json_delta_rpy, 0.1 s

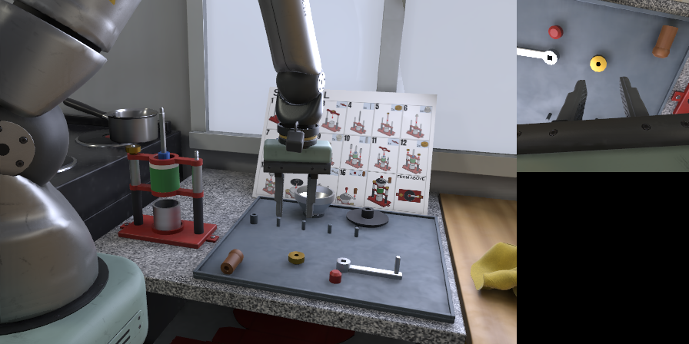R 436 -201 112, 0 1 -100, -24 97 1, 41. Camera -289 -352 414, 91 27 -30, 29 -96 1

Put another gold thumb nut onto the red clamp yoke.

{"arm": {"position": {"x": 0.4, "y": -0.9, "z": -13.4}, "rotation": {"roll": -0.2, "pitch": 0.1, "yaw": 0.4}}}
